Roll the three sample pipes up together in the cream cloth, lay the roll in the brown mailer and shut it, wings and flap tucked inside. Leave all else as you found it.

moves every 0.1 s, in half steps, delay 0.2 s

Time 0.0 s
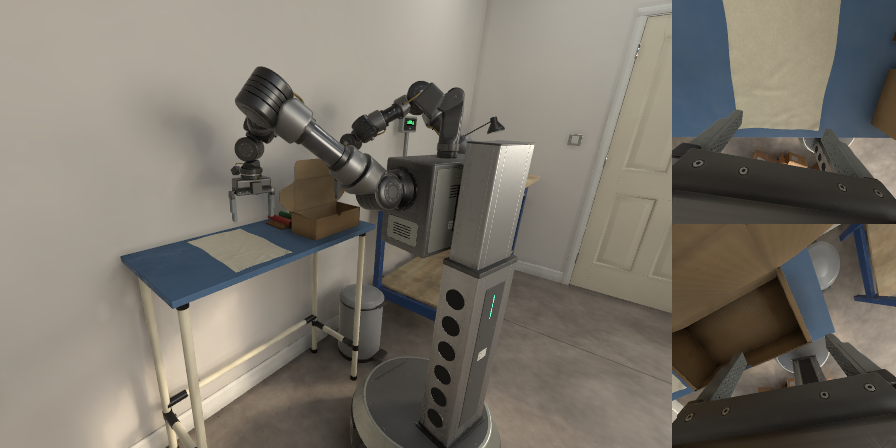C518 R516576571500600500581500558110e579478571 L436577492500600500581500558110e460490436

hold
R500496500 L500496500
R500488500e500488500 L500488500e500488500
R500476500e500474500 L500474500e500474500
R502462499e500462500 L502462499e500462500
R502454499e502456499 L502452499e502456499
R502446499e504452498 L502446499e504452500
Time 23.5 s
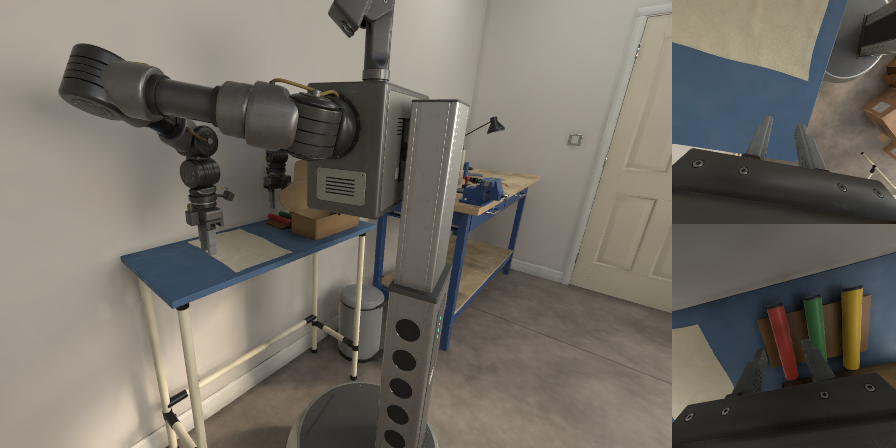C518 R442590572500600499567501574049e494494591 L415590450500600500573500431032e394488403

R497548495
R499552498
R500548500
R500538500
R502524499
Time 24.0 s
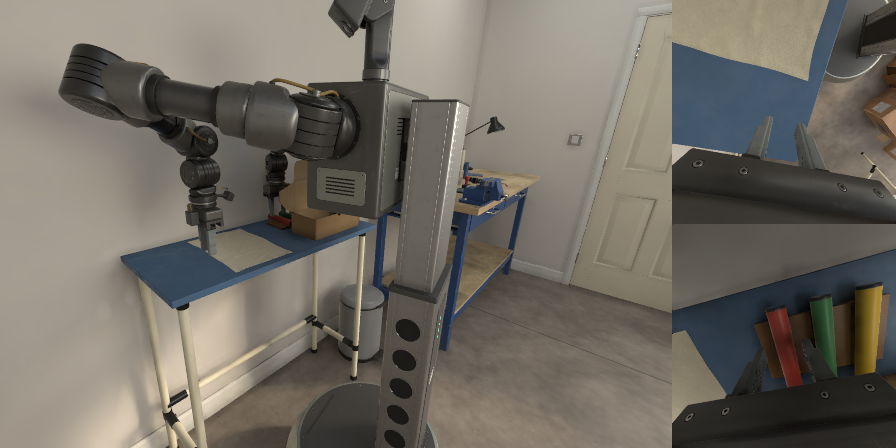C518 R441599571500600500568500574049e492500590 L415590450500600500573500431032e394488403

R499510498
hold
hold
hold
R501498502500500500467
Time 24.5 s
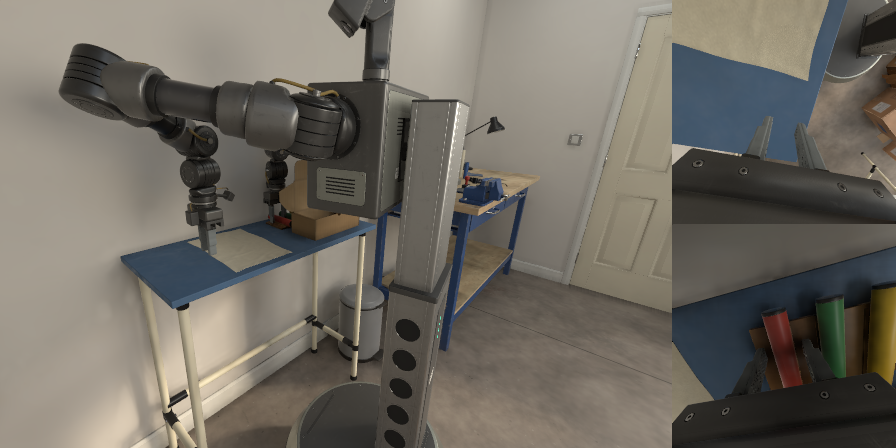C518 R441605571500600500568500574049e491505589 L415590450500600500573500431032e394488403

hold
R500500500
hold
hold
hold
hold
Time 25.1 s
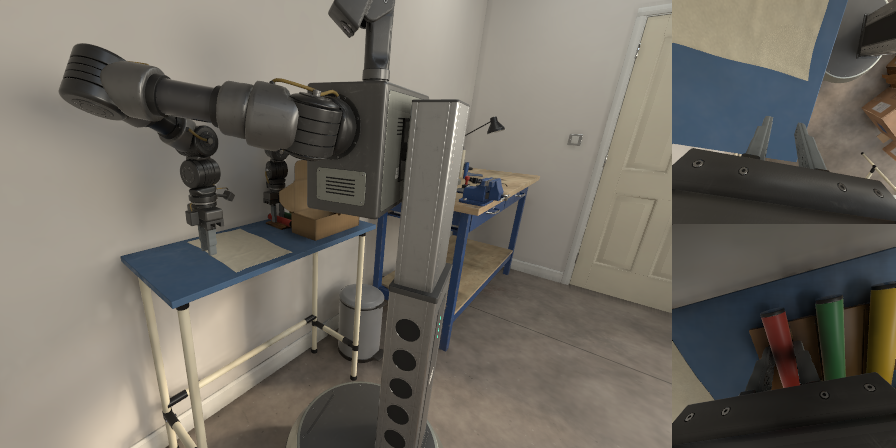C518 R441605571500600500568500574027e491504589 L415590450500600500573500431032e394488403

hold
R500486500
R499472498e501474502
R495454494500496500500
R487448488500490500500
R475454477500480500500
R462470465500470500500
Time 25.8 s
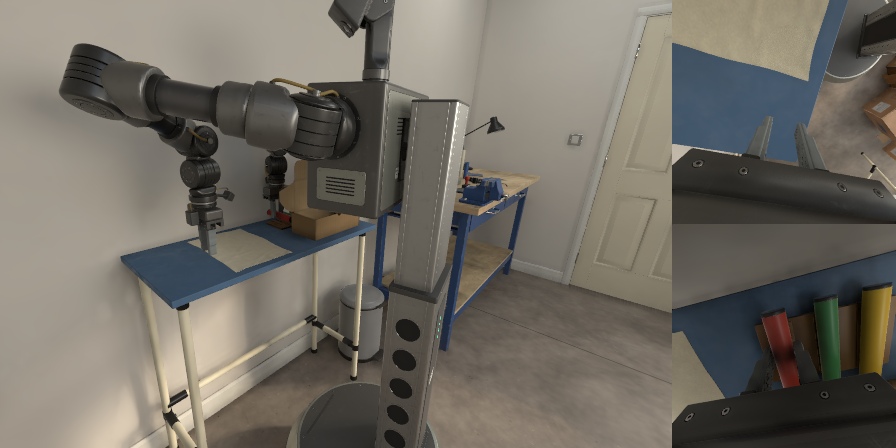C518 R441598570500600500566500575027e491500589 L415590450500600500573500431032e394488403

R455484455500464500500
R454490449500460500500
R458494447500460500500e453488452
R461494444500460500500
R465494439500460500500
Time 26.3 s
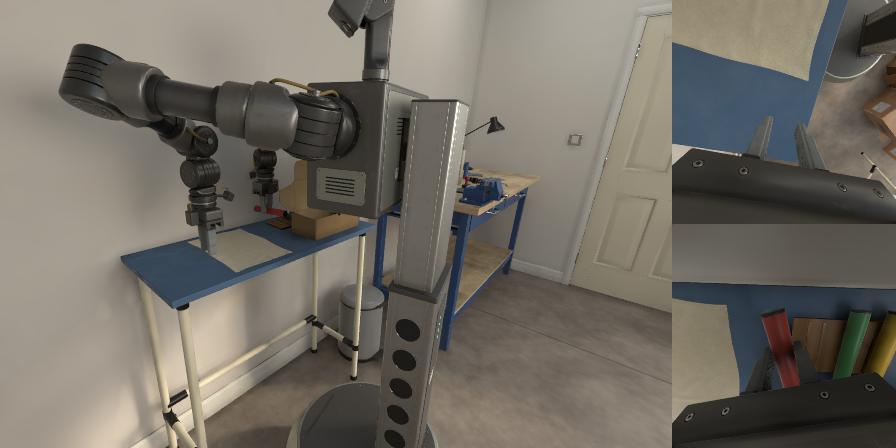C518 R431592560499600500541500591027e483496582 L415590450500600500573500431032e394488403

R470496437500460500500
R473496437500460500500
R475498437500458500500
R478498435500458500500
R480500434500460500500e470492448
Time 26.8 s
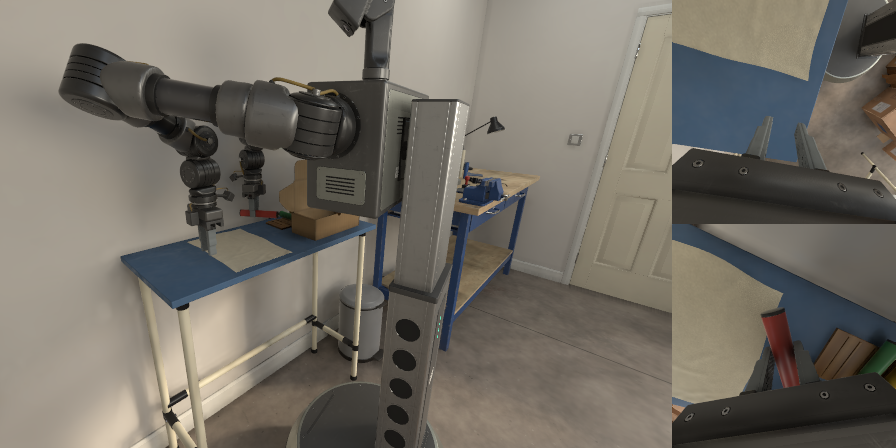C518 R422592544500600500507500600027e473494569 L415590450500600500573500431032e394488403

R482500433500460500500e471490447
R484500432500460500500
R486502431500460500500
R487504430500460500500
R490506431500460500500
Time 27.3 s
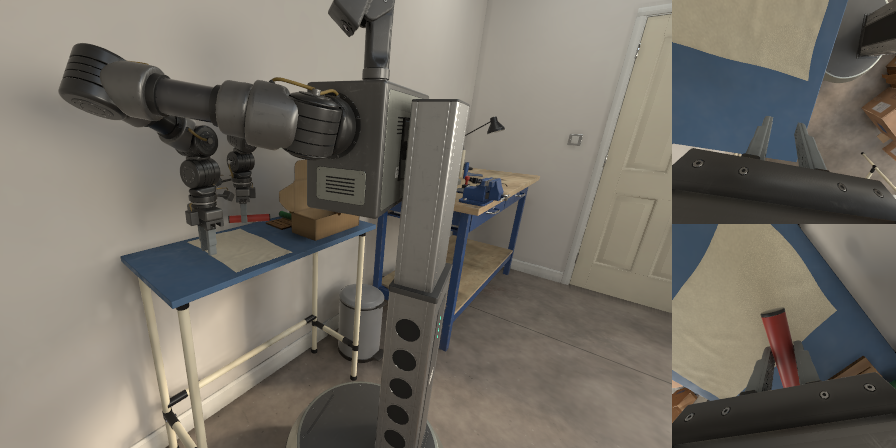C518 R417592527500600500470500595027e465492556 L415590450500600500573500431032e394488403

R490506431500460500500
R490508431498460501500
R490512436498462501500
R492522448500468500500
R495530462500478500500
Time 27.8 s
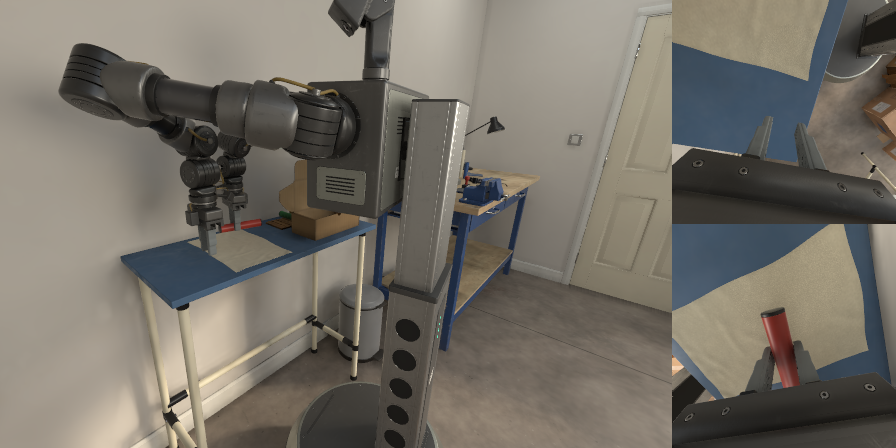C518 R415594509500600500438500579027e459493542 L415590450500600500573500431032e394488403

R498532479500488500500e494532479
R500526491
R501514497501498502500
R501504502
hold
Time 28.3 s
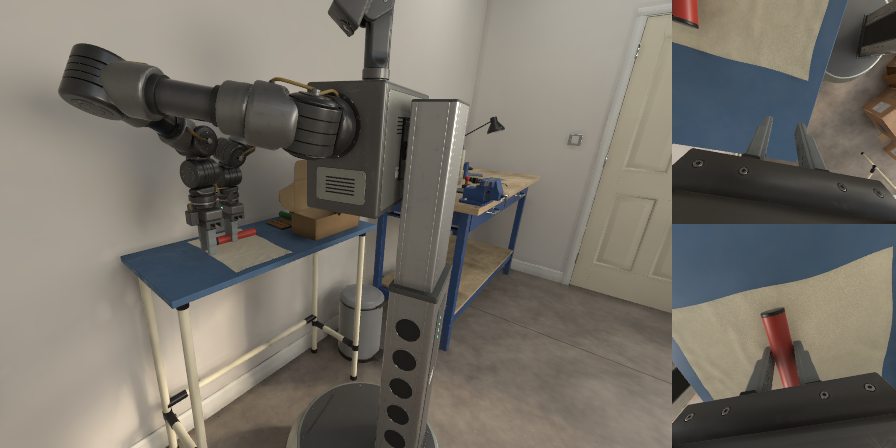C518 R414601502500600500428500569027e457499534 L415590450500600500573500431032e394488403

hold
hold
R500504500499500498500
R500512500
R500520500
R500522500e498526501
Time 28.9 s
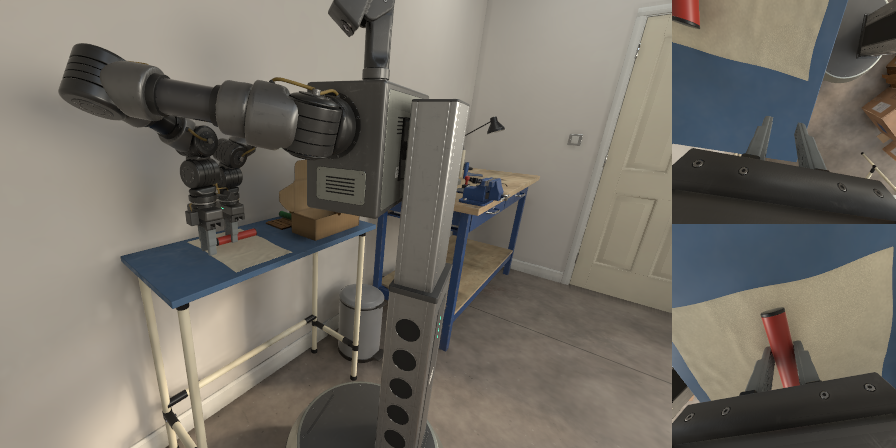C518 R414601502500600500427500569027e457500534 L415590450500600500573500431032e394488403

R500520500e498526501
R501514502e499522503
hold
hold
hold
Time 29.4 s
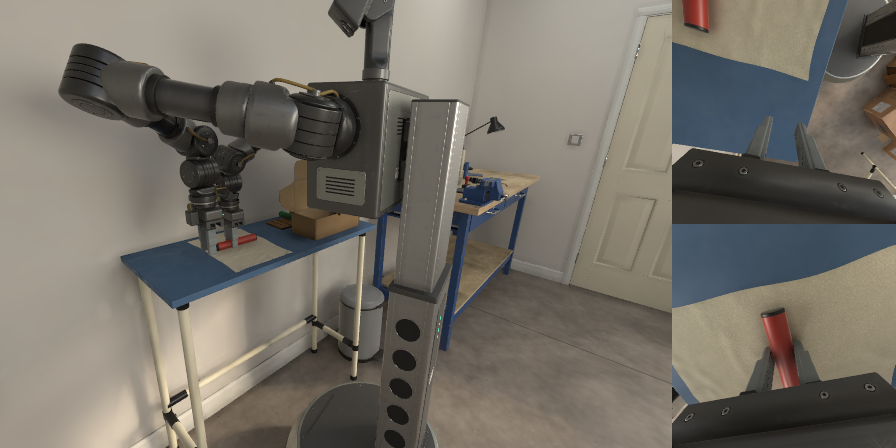C518 R413606502500600500427500569027e457506534 L415590450500600500573500431032e394488403

R500500500
hold
R500500500500500500510
R500500500500500500506
hold
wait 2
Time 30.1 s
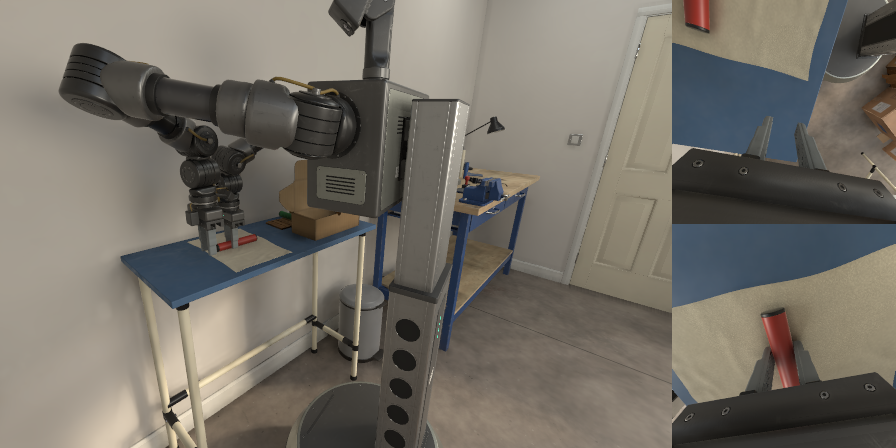C518 R413607502500600500427500569028e457506534 L415590450500600500573500431032e394488403

hold
R502490499
R503474501
R500458509500504500500
R502450521500510500500
R504452538499520498500
